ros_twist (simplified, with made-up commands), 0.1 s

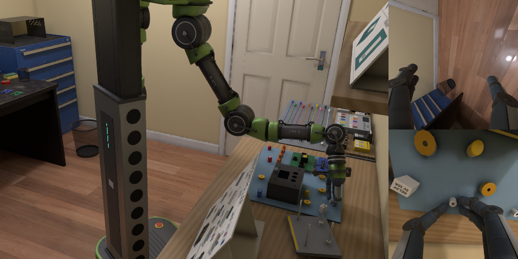R 348 -751 877, 12 -3 -99, 69 73 6, 19, tips 0 -18 146, 12 18 146, -12 18 147. L 217 647 766, 54 41 -74, -62 -40 -67, 126, tips 0 75 145, 12 -74 147, -12 -74 147. Base. Camera -723 -1295 1620, 56 72 -41, 80 -60 3

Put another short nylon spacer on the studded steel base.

right_twist: {linear: {x: 0.000, y: 0.003, z: 0.003}, angular: {x: 0.00, y: 0.00, z: 0.00}}
right_gripper: {position: 0.020}
right_thumb: {thumb_x: 0.000, thumb_y: 0.000, thumb_z: 0.000}
right_index: {index_x: 0.000, index_y: 0.000, index_z: 0.000}
right_middle: {middle_x: 0.000, middle_y: 0.000, middle_z: 0.000}
left_twist: {linear: {x: 0.000, y: 0.000, z: 0.000}, angular: {x: 0.00, y: 0.00, z: 0.00}}
left_gripper: {position: 0.126}
left_thumb: {thumb_x: 0.000, thumb_y: 0.000, thumb_z: 0.000}
left_index: {index_x: 0.000, index_y: 0.000, index_z: 0.000}
left_middle: {middle_x: 0.000, middle_y: 0.000, middle_z: 0.000}
cmd_vel: {linear: {x: 0.000, y: 0.000}, angular: {z: 0.00}}
